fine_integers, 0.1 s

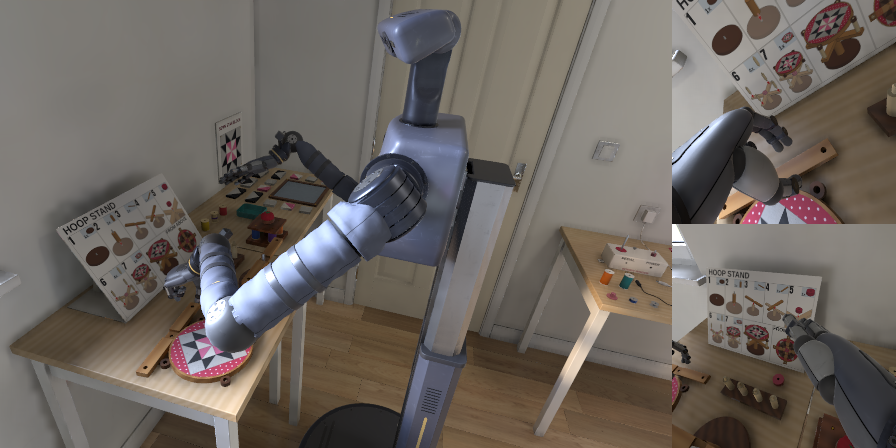R 560 -261 1104, -6 64 -77, 100 9 0, 30, tips 56 104 74, 27 143 97, 5 153 102, -17 145 97, -40 120 88. L 572 103 935, 1 -7 -100, -100 -7 0, 38, tips 15 -20 124, 24 -73 125, 7 -73 126, -10 -40 66, -21 -39 60. Base. Camera 23 831 1650, 19 -86 -48, -96 -26 8
56044,-26068,110445,-17237,-18880,-6258,2951,5597,10379,7420,2691,14323,9697,454,15337,10189,-1733,14486,9717,-3972,12041,8839,57223,10323,93451,22643,-21099,795,3774,1514,-2020,12431,2354,-7303,12539,673,-7286,12560,-969,-4007,6612,-2143,-3871,5983,0,0,0

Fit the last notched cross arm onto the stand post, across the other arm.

56024,-26123,110407,-17234,-18876,-6255,2981,5595,10382,7416,2707,14392,9642,476,15287,10235,-1725,14474,9731,-4035,12284,8507,58754,12515,92867,22728,-21073,720,3803,1496,-1955,12430,2357,-7296,12541,676,-7279,12564,-975,-4009,6583,-2122,-3867,5988,7,0,-1
